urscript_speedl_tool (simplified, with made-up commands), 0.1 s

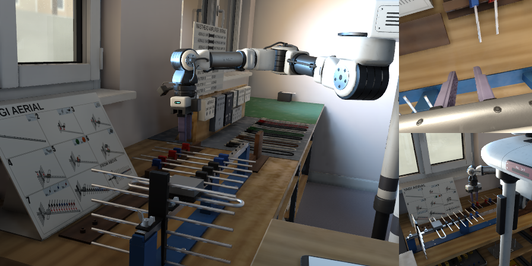R -27 260 1150, 6 100 -3, 34 1 94, 29. Base. Camera 410, 1 21 98, 100 -6 0

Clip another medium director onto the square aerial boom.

speedl(in_tool([0.228, 0.092, 0.078, -0.06, 0.11, -0.08]), a=5)
rq_move(188)
set_base([0.000, 0.000, 0.00])
